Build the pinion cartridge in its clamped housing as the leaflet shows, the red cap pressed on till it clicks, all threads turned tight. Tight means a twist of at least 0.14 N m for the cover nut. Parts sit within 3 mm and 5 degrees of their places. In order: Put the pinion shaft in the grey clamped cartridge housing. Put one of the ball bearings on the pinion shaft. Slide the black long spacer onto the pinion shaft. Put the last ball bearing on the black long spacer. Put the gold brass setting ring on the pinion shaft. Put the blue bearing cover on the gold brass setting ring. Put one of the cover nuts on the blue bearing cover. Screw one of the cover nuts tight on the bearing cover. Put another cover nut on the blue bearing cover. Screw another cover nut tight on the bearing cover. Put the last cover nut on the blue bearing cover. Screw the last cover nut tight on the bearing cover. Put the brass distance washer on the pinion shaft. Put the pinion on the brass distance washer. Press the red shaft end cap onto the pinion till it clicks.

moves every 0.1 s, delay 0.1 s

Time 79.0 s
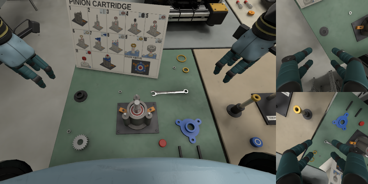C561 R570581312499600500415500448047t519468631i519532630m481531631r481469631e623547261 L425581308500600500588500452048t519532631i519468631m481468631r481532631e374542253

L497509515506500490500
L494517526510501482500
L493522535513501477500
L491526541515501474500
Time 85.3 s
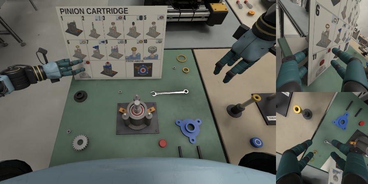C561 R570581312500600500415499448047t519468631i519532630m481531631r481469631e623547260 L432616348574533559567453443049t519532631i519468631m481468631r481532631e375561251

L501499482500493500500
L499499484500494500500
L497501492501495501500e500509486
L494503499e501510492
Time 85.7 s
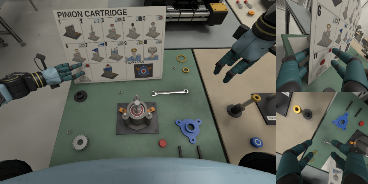C561 R570581312499600500415499448047t519468631i519532630m481531631r481469631e623547260 L432616343568533565572453449049t519532631i519468631m481468631r481532631e373562243

L486502503e501508495
L478500502e500502496
L473497498e499497494
L471494495e498493493
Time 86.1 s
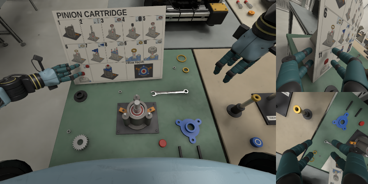C561 R570581312499600500415499448047t519468631i519532630m481531631r481469631e623547260 L428617343567533567573454450049t519532631i519468631m481468631r481532631e374564240

L477492491e497488491
L486490488e497487492
L493489486e497486489
L498488486e497487488
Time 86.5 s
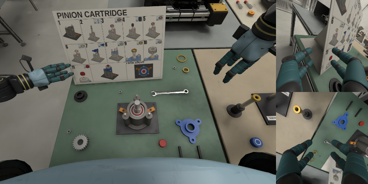C561 R570581312500600500415500448047t519468631i519532630m481531631r481469631e623547260 L420615341567533567573454450049t519532631i519468631m481468631r481532631e373560238

L499487486
L500484483498501501500e499496479
L500478477496502505500e502504467
L498472471494502510500e504504457
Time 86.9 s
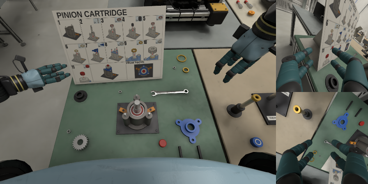C561 R570581312499600500415499448047t519468631i519532630m481531631r481469631e623547260 L419611337567534566573454450049t519532631i519468631m481468631r481532631e372557233

L499469470490503517500e505503461
L499470471486503523500e504500473
L501472475482504527500e502500490
L501474476481504529500e500499504
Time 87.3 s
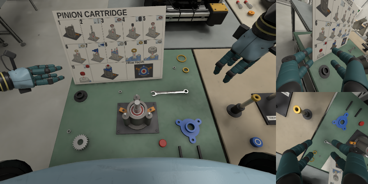C561 R570581312500600500415500448047t519468631i519532630m481531631r481469631e623547261 L420602327563550560578460451049t519532631i519468631m481468631r481532631e374558221

L502473477480505530500e497497517
L502473477480506530500e495493528
L503472476479507529500e494485537
L503473476478507529500e494476542
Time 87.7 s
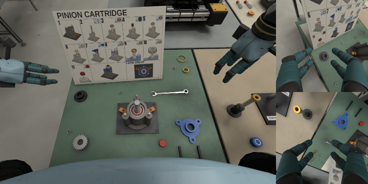C561 R570581312500600500415500448047t519468631i519532630m481531631r481469631e623547261 L420595319544579543586477453049t519532631i519468631m481468631r481532631e373558223

L504473476477508528500
L504473476477509528500
L504475478478508524500
L504479481481507520500
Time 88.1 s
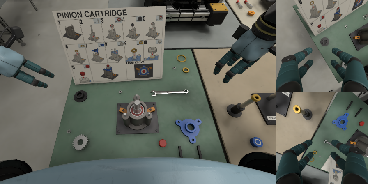C561 R570581312500600500415500448047t519468631i519532630m481531631r481469631e623547261 L420586311519597518586493450049t519532631i519468631m481468631r481532631e372549237

L503486486487505513500
L501492492492503508500
hold
hold
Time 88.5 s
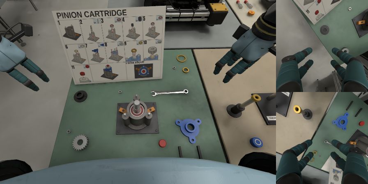C561 R569581312500600500415500448047t519468631i519532630m481531631r481469631e622547260 L421581306502600502584500445049t519532631i519468631m481468631r481532631e373539246

hold
hold
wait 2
L498499498501499500500
L496499498501497500500e499499495
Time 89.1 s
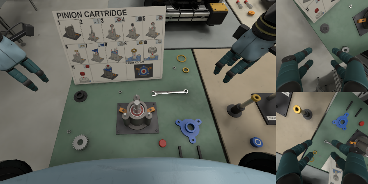C561 R570581312499600500415500448047t519468631i519532630m481531631r481469631e623547260 L421581306500600500583500445049t519532631i519468631m481468631r481532631e374538247

L494499497500495500500e499498494
L492498497500493500500e499497493
L490498496500492500500e499499492
L489499496500490500500e498502491
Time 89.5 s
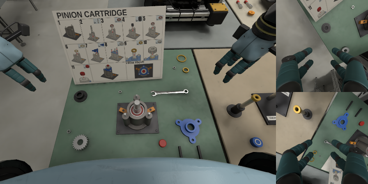C561 R570581312499600500415499448047t519468631i519532630m481531631r481469631e623547260 L419581305500600500586500450049t519532631i519468631m481468631r481532631e373538245

L488499495500489500500e498503490
L488500495500488500500e498504490
L489500494500487499500e498505489
L491501494500487499500e498506490
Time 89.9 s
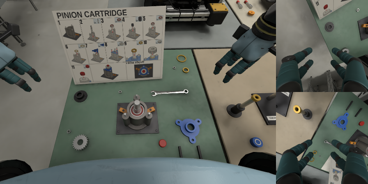C561 R570581312499600500415499448047t519468631i519532630m481531631r481469631e623547260 L415581304500600500591500459049t519532631i519468631m481468631r481532631e373539242

L493501495500487498500e498507491
L495502496500488498500e498509493
L497503497500488497500e498509494
L500503497500489497500
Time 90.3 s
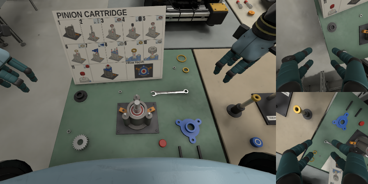C561 R570581312499600500415499448047t519468631i519532630m481531631r481469631e623547261 L412581303503600501597497475049t519532631i519468631m481468631r481532631e372542239

L503503498500489496500
Re500500500 L506503499499490497500e500510503
L508503500499492497500
L509501501499493498500e500518513
